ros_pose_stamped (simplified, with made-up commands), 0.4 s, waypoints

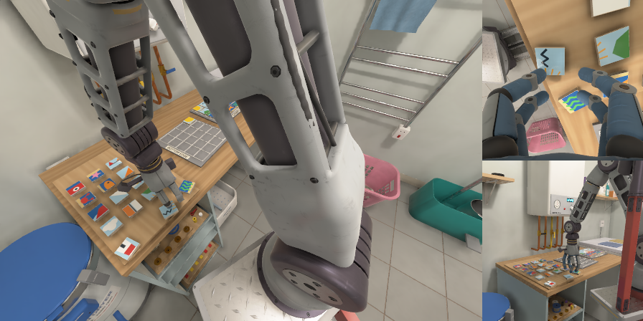R 653 187 858, 1 -1 -100, 99 14 0, 43, tips 18 -29 147, 18 29 147, -18 29 147, -18 -29 147. Base. Camera 291 148 1345, 56 -35 -75, -53 -85 0
pose: {position: {x: 0.6529, y: 0.1875, z: 0.8578}, orientation: {x: 0.656, y: 0.754, z: -0.003, w: 0.007}}
gripper: {position: 0.0426}
thumb: {thumb_x: 0.0184, thumb_y: -0.0292, thumb_z: 0.1466}
index: {index_x: 0.0184, index_y: 0.0294, index_z: 0.1467}
middle: {middle_x: -0.0184, middle_y: 0.0289, middle_z: 0.1467}
ring: {ring_x: -0.0184, ring_y: -0.0292, ring_z: 0.1468}
base: {forward: 0.0000, left: 0.0000, turn_left: 0.000}

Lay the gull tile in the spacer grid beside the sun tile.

pose: {position: {x: 0.6324, y: 0.2123, z: 0.8501}, orientation: {x: 0.658, y: 0.753, z: -0.002, w: 0.003}}
gripper: {position: 0.0429}
thumb: {thumb_x: 0.0184, thumb_y: -0.0293, thumb_z: 0.1466}
index: {index_x: 0.0184, index_y: 0.0292, index_z: 0.1467}
middle: {middle_x: -0.0184, middle_y: 0.0286, middle_z: 0.1467}
ring: {ring_x: -0.0184, ring_y: -0.0291, ring_z: 0.1468}
base: {forward: 0.0000, left: -0.0001, turn_left: 0.000}
